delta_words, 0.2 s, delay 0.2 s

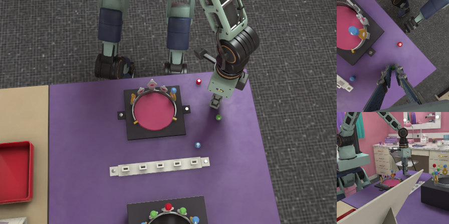R 176 922 416, 1 100 0, 39 0 92, 13. Camera 947, 4 93 38, 100 -4 0

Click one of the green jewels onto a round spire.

R left 13 up 29 away 2 tipaway 0 close 13
